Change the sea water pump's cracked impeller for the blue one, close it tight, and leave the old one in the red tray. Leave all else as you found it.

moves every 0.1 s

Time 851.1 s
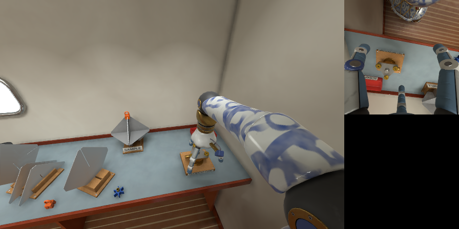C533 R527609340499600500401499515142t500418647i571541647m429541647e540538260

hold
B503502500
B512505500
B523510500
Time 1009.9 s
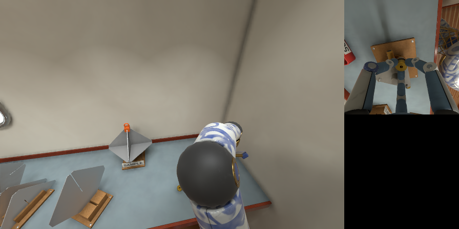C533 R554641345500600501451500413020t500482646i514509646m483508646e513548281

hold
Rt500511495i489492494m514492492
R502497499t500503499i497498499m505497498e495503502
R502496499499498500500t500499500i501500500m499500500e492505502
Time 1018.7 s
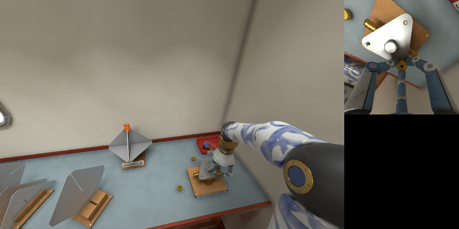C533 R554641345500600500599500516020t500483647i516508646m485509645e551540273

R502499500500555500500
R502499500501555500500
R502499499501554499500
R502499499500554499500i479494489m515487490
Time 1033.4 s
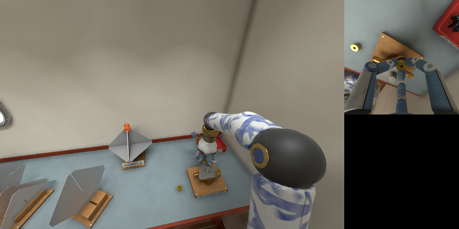C533 R540640361499600500599501510020t500483646i516508646m485509645e547545287

R503501500501555499500
R502501499501555499500
R502501499500555500500
R502501499500556500500
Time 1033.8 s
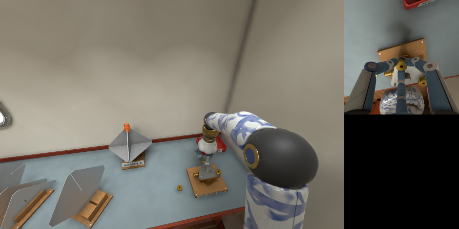C533 R540640361499600500582501442020t500482646i515508645m484509645e544545286

R502501499500553499500
R502501499500540499500
R502501499500528500500
R502501499500521500500t500516492i483492490m518490490
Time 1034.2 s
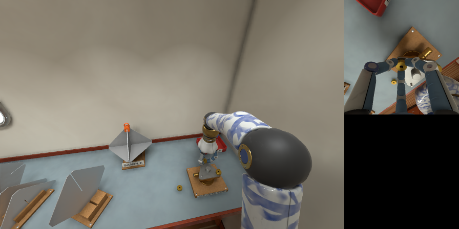C533 R541640361500600500533500406020t500482646i515508645m483508646e541545286

R502501499500520500500
R502501499500520499500e489501501
R502501499499520499500e471502502
R502501499499521500500e458505503
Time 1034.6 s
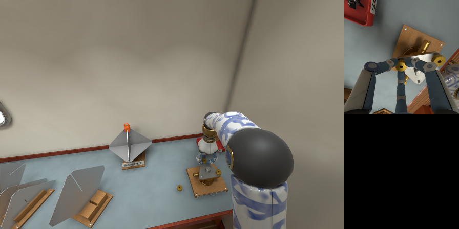C533 R541641361500600500504500400020t500482646i514509645m483508646e535546287

R502501498500522499500i484491491m519491490e452509503
R503500498500521499500e451514505
R503500498500521499500e450520507
R503499499501519499500i486490492e455521507
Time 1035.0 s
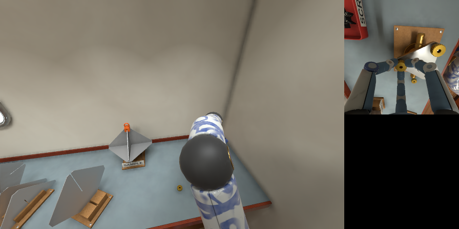C533 R541641361499600500470500405020t500482646i513509645m482508646e515551289

R502499499501511499500m521492489
hold
hold
R503498499t500511495i490493495m514494494e495504502
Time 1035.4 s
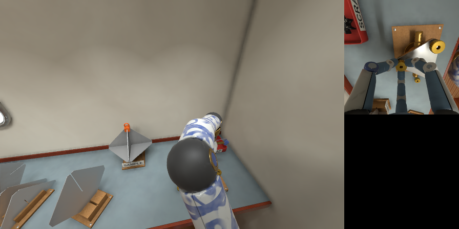C533 R540641361500600501464500407020t500483646i514509645m483509646e509554289

R503497499499499500500t500503499i498498499m503498499e493505502
R502494499500493499500t500499500i501500500m499500500e496503500
R502491499500483500500t500499500i501501500m500501500e501498497
R501493500500468500500t500498500i502501500m500501499e510492496
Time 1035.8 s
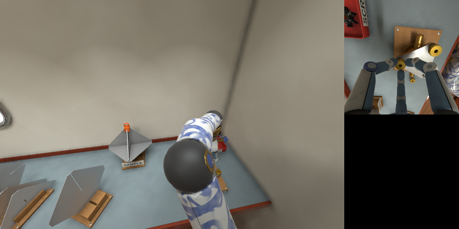C533 R541638361500600500483500402023t500481646i515509646m480510647e507555290

R501498501499455500500t500497500i503502500m499501499e516490496
R500500500499449500500t500495500i505503500m498502500
R500500500499448500500t500496500i505502501
R500499500500448500500t500497500i504502501
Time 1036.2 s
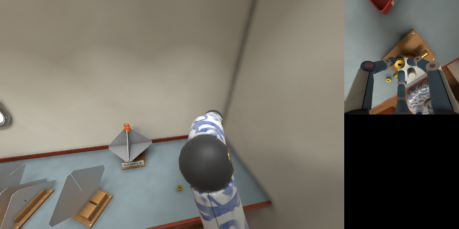C533 R541638361500600500556500417031t500476647i519512646m479511646e514551288

R500499500500448500500m499501500
R500500500499448500500i502501500
R499500500499448500500
R500500500500448500500
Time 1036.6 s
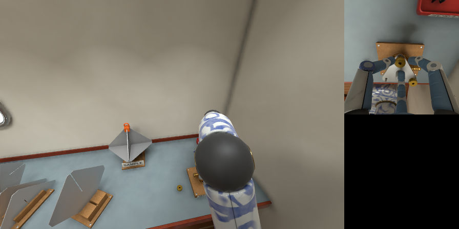C533 R541638361501600500598500482034t500475647i521513646m478512646e521548287

R500500500500449501500
R500500500499448500500
R500500500499448500500
R500500500499448500500
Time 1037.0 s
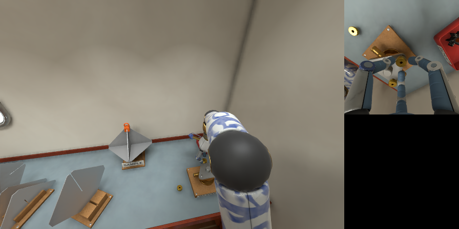C533 R541638361500600500582500557034t500475647i522513646m478512646e527546286

R500500500499448500500
R500499500499448500500
R500500500499448500500
R500500500499448500500
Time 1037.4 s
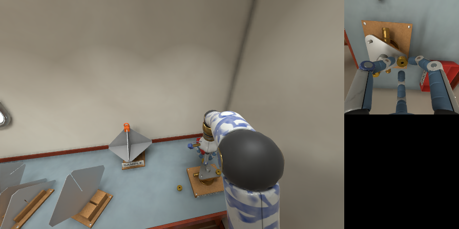C533 R541638361501600500517500599034t500475647i522513646m478512646e531545286

R500500500499448500500
R500500500499449501500e504499500
R500500500499448501500
R500500500500448500500
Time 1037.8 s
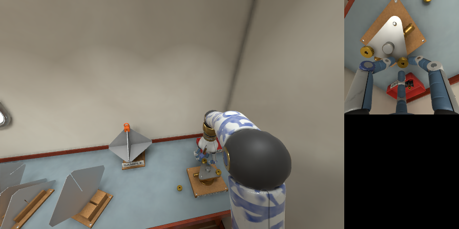C533 R541638361500600500442500581034t500475647i522513646m478512646e533545286

R500499500500448500500
R500500499499448500500
R500500500499448500500
R500500500500448500500
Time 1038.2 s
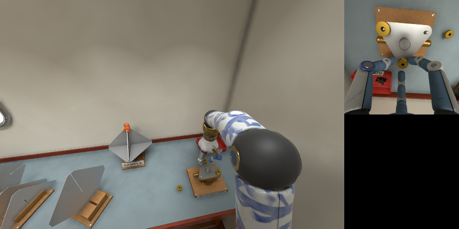C533 R541638361500600500401500515034t500475647i522513646m478512646e537545286

R500500500500448500500
R500500500499448500500
R500500500499448500500
R500500500500449500500
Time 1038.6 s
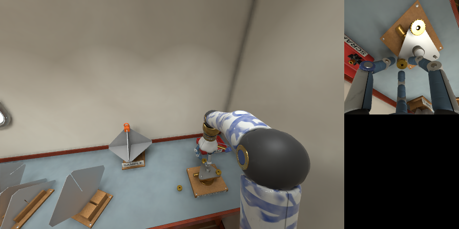C533 R541638361500600500419500441034t500475647i522513646m478512646e540545286

R500500500500448500500e502499499
R500500500500448500500
R499500500500450500500
R500500499499462500500e510501500
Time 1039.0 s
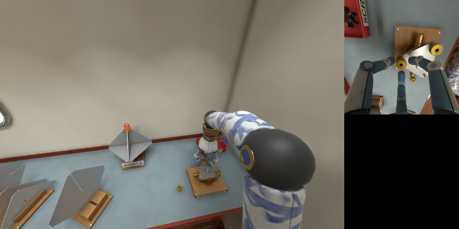C533 R541638361500600500482500402034t500475647i522513646m478512646e541545286

R500501499499474500500e523502501
R500501500500480500500e536504502
R500500500500482501500e542507503
R498499500500482501500e543510504
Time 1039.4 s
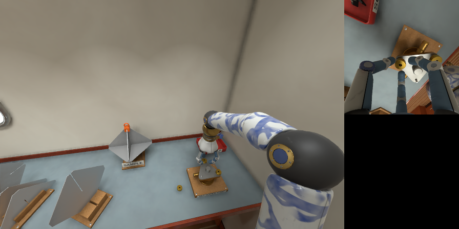C533 R541639361500600499512499401034t500475647i522513646m478512646e555546287

R498499501500482501500e543514506
R498501501500482501500e543519508
R499501501501485501500e535518507
R499500500
